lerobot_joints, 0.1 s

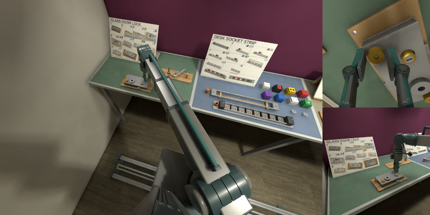R joints -40 91 144 144 0 -91 155, 624 478 940, 0 0 -100, -91 42 0, 31. Torso joints 669. Camera 19 189 1642, 48 14 -86, 29 -96 0
{"j1.pos": -39.8, "j2.pos": 90.7, "j3.pos": 143.8, "j4.pos": 143.8, "j5.pos": 0.1, "j6.pos": -90.8, "j7.pos": 154.6, "grip.pos": 33, "t1.pos": 668.8}

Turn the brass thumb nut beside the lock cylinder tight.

{"j1.pos": -39.8, "j2.pos": 90.7, "j3.pos": 143.9, "j4.pos": 143.9, "j5.pos": 0.1, "j6.pos": -90.9, "j7.pos": 126.1, "grip.pos": 39, "t1.pos": 668.7}
